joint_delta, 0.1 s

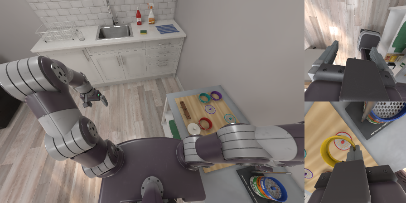R joints 96 22 28 109 -7 9 20, 13 -567 129, -4 -21 -98, -94 34 -3, 4. L joints 23 15 16 107 0 42 -23, 389 330 232, 0 0 -100, 0 -100 0, 94. Torso joints 760. Base. Camera 11 -5 804, 55 -3 -83, -6 -100 0

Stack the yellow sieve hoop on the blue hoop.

R550444504572437488577496 L500492517490501502499500
